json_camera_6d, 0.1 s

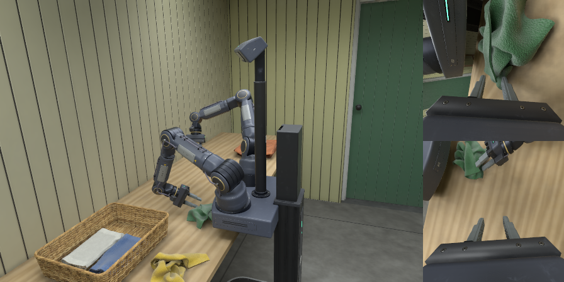R -95 82 1835, 0 100 -10, -99 1 14, 42. L -76 332 1638, 89 42 19, -46 86 21, 36. Base. Camera 1612, -5 -96 -28
{"right": {"position": [-0.095, 0.082, 1.835], "rotation": [-0.144, -0.096, -0.985, -0.990, 0.011, 0.143], "gripper": 0.042}, "left": {"position": [-0.076, 0.332, 1.638], "rotation": [0.074, 0.274, -0.959, -0.457, 0.864, 0.212], "gripper": 0.036}, "base": [0.000, 0.000, 0.000]}

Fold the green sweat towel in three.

{"right": {"position": [-0.095, 0.082, 1.835], "rotation": [-0.144, -0.096, -0.985, -0.990, 0.011, 0.143], "gripper": 0.042}, "left": {"position": [-0.072, 0.332, 1.638], "rotation": [0.074, 0.272, -0.960, -0.449, 0.868, 0.211], "gripper": 0.036}, "base": [0.000, 0.000, 0.000]}
